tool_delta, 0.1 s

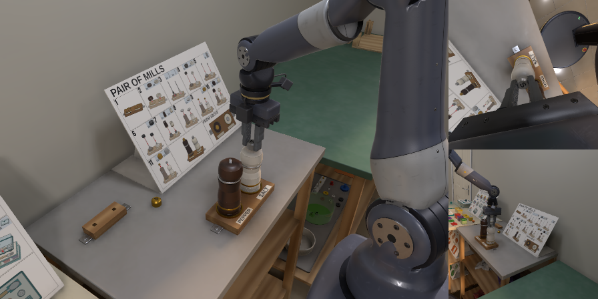R 69 487 714, 0 100 0, 73 0 -68, 23. Base. Camera 648, 0 58 82, 100 -1 0

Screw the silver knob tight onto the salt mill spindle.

R501501500500501553477 B500500500
